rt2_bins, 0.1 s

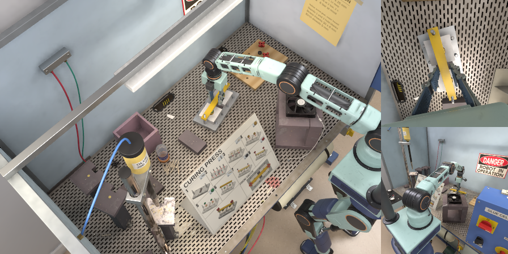R 710 139 88, 0 0 -100, -97 -24 0, 34. Base. Camera -115 907 1746, 42 -30 -86, -70 -71 -9

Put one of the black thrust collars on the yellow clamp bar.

0 128 128 131 128 128 127 181 128 128 128
